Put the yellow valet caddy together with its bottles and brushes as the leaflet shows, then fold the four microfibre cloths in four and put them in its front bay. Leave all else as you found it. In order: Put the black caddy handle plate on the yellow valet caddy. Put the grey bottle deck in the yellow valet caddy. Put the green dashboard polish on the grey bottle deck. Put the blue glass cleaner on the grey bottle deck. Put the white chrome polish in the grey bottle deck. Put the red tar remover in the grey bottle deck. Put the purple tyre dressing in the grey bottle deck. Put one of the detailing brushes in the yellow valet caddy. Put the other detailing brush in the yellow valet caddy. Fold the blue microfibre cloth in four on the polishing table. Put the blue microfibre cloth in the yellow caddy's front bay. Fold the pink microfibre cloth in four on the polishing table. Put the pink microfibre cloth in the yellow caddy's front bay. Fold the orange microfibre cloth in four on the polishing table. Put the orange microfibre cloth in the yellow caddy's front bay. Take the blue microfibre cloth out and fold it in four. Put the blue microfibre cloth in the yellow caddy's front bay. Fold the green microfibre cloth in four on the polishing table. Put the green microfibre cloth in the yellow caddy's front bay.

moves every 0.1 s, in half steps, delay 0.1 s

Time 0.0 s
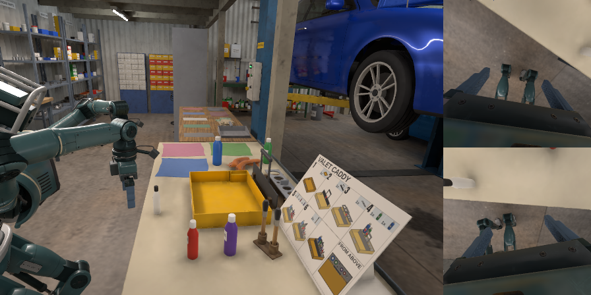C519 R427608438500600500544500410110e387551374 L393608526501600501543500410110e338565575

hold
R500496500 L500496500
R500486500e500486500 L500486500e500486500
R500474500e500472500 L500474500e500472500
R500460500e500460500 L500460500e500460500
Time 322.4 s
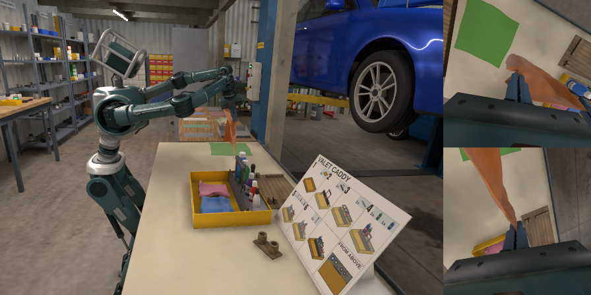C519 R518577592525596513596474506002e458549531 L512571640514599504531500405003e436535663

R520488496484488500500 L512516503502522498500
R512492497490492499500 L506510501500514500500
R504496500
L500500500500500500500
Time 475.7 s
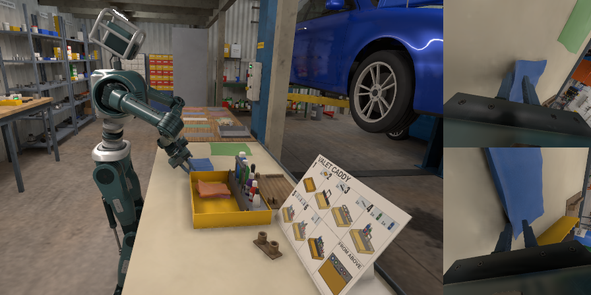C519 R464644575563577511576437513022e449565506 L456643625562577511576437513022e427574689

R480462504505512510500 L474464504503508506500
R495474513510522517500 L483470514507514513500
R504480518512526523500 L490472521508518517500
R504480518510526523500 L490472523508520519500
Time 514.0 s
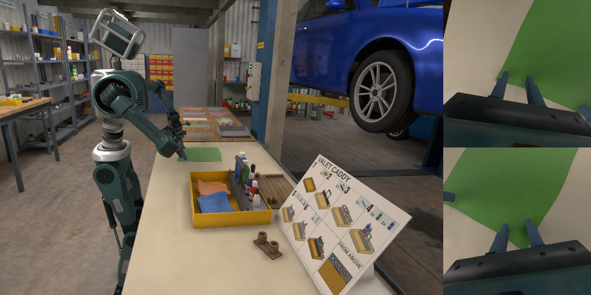C519 R445645633540583538569500428036e439597539 L437644680524597508532500405036e389552728

R514476501486484503500 L520474504492472505500
R520484500482480504500 L526482504490466505500
R522484500482478504500 L526482504490466503500
R520486500482478504500 L524482504492466505500
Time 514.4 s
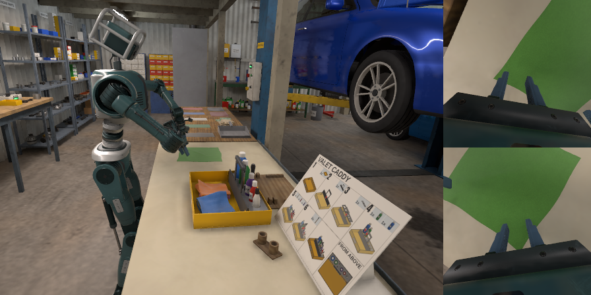C519 R448640633534588534577495437036e444592540 L442639681519598506550496414036e388550728

R520486500482478504500 L524482504492466505500
R520486500482478504500 L526484504490466505500
R520484500482478504500 L524484504490466505500
R520484498480478504500 L524484504492466505500
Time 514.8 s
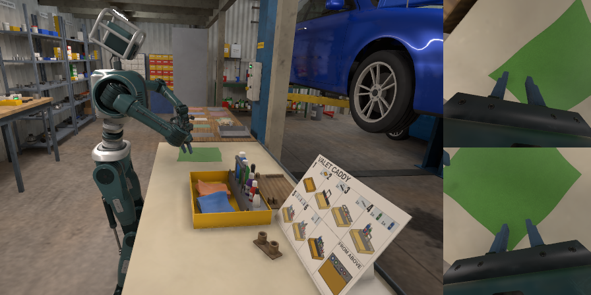C519 R452637633526592528587490451036e449586543 L447635682515599504570493429036e390550728

R520486498482478506500 L524484504492466505500
R520486498482478506500 L524490504494464503500
R522488498482478504500 L522498504496464504500
R522494500484476505500 L522504504496466504500
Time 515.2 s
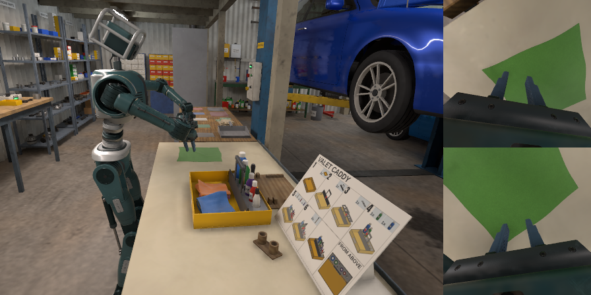C519 R456634633519596519594488467036e452580547 L452632682511599503586492449036e393549727

R520502502487476507500 L522504504496466504500
R522504500489476509500e507480515 L522502504496466504500
R520502500489476509500 L522502502496464504500
R522502500489476509500 L522502504498464504500e523496490
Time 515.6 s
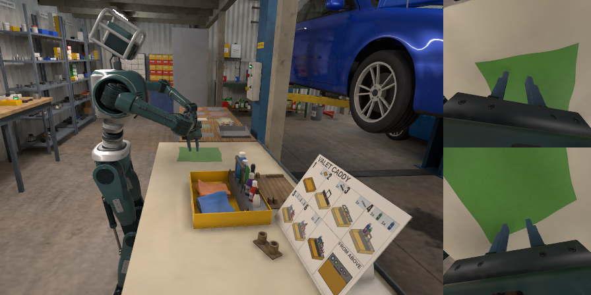C519 R461634633511599512598491485036e454575551 L456633683507600502596494473036e397550725

R520504500487476507500 L520502504498466504500
R522502498487476507500 L522502504496466504500
R522502498489476507500 L522504504496464504500
R522502500489476509500 L522502502497464506500
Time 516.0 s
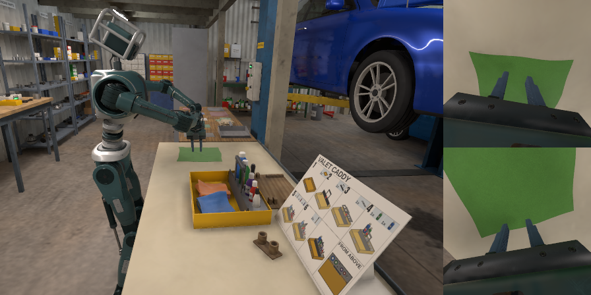C519 R465635633504600504600496503036e454572555 L461633684503600501600497498036e402550723

R520502500489476507500 L520502502498468504500
R512500501492484505500 L514502503498480502500
hold
R500500500
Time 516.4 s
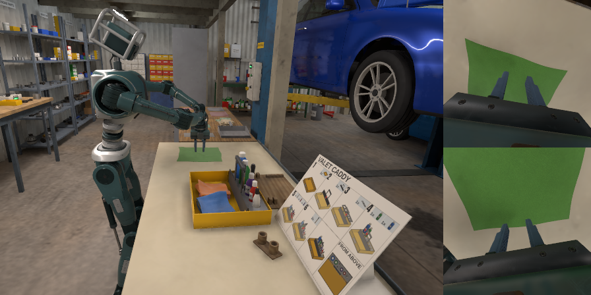C519 R468635633499600498598502517036e454571560 L465634684500600500599500517036e405551721

hold
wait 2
R502512498500504500500 L500512500502502500500
R502524496502506498500 L502524498502506500500
R502530496502508498500 L502532498500508500500
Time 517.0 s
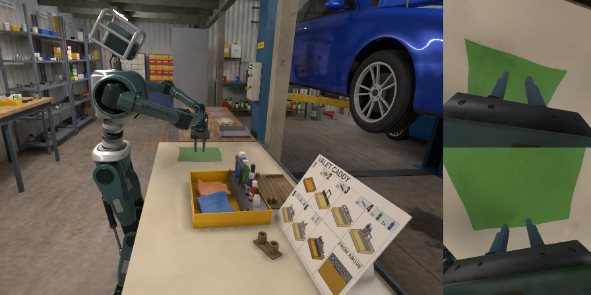C519 R468636632499600498599502516036e454571561 L464634684500600500599500516036e405552720

R502530498502508498500 L504532498500506500500
R502530498502508498500 L504532500500506500500
R502530498 L502532498
R502528498500502500500 L502530500500504500500
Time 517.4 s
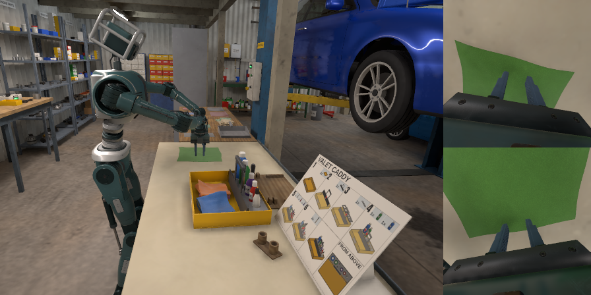C519 R469642632500600500599500511036e452574560 L465641684500600501599500511036e407555719

R500526500 L500530500
R500516502 L500518502
hold
L500500500
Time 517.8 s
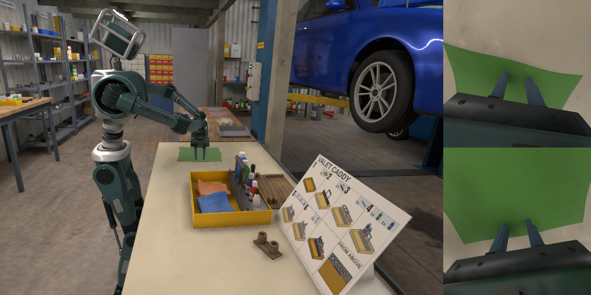C519 R469647632500600500600500510036e451577560 L465647684500600501600500510036e408557718

hold
hold
R500504498 L500504500
R500506498 L500506498
R500508500 L500508498
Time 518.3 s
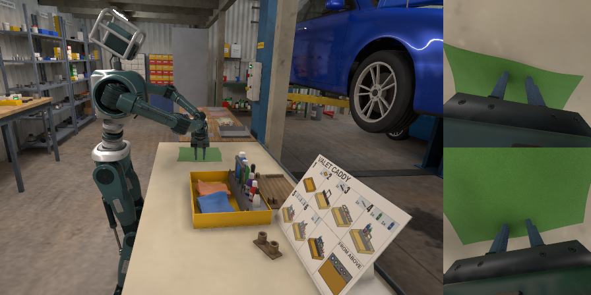C519 R469648632500600500600500510036e451577560 L465647684500600501600500510036e408557718

R500508502 L500506500
R500508500 L498508500
hold
R500508500
hold
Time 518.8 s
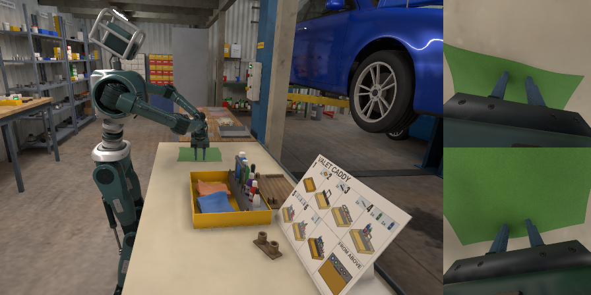C519 R469648632500600500600500510036e451577561 L465648684500600501600499510036e408558717

hold
R500508500500502500497 L500508500500500502497
hold
R500506500500500500497 L498506500498500502497
hold
R502508500500500500497 L498506502500500500497
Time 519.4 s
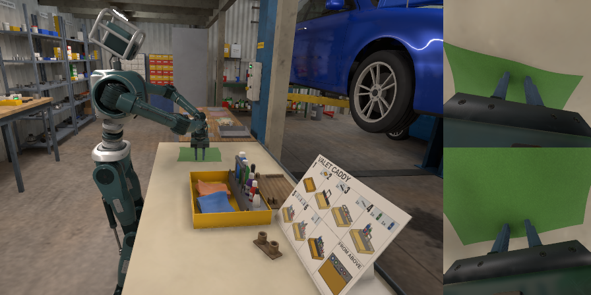C519 R469648632500600500600500510031e451577561 L465648684500600501600500510031e409558717

L498508502
R500506500500500498497 L498508502500500502497
hold
R502506498500500500497 L498506500500500502497
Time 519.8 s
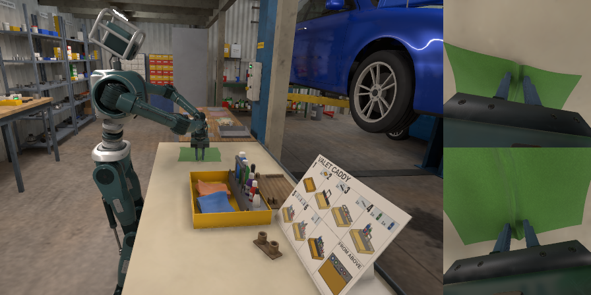C519 R469648632500600500600500510026e451577561 L465648684500600501600500510026e408558717

R502508498
R502508500500502500497 L498508500500500500497
hold
R502506500500500500497 L498506502498500502497
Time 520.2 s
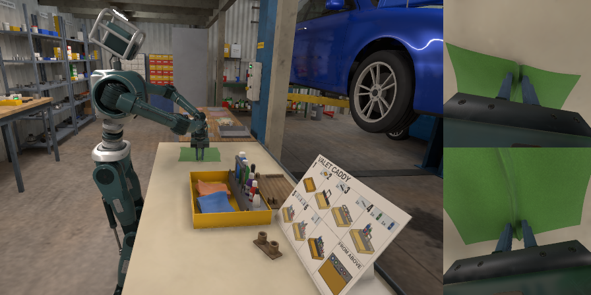C519 R469648632500600500600500510020e451577561 L465648684501600501600499510021e408558717

hold
R502506498500500500497 L498508502500500502497
hold
R500508498500500500497 L498508500500500500497
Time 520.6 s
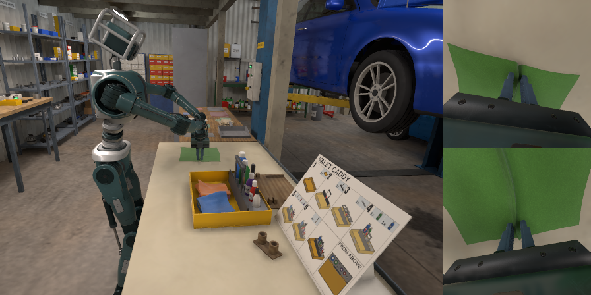C519 R469648632500600500600500510015e451577561 L465648684500600500600500510015e408558717

hold
R502506500498500500497 L498506500500500502497
hold
R502508500500500500497 L498508502500500502497
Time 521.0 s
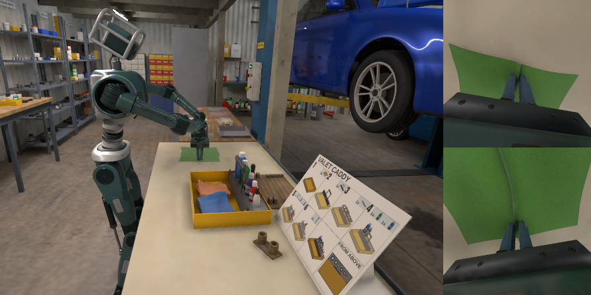C519 R469648632500600500600500510009e451577561 L465648684500600501600500510010e408558717

hold
R500506498500502500497 L498508500500500500497
hold
hold
